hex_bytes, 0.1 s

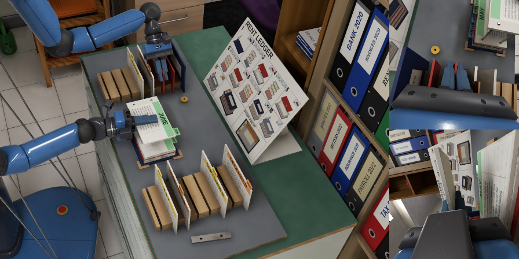R -72 1196 1075, 97 0 24, 0 100 0, 9. L -53 1212 1297, 22 80 -56, -93 0 -37, 8. Base. Camera 1309, 4 75 66, 100 -5 0

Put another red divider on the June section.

800800800800800800FFF800800800800800800FFF800800800
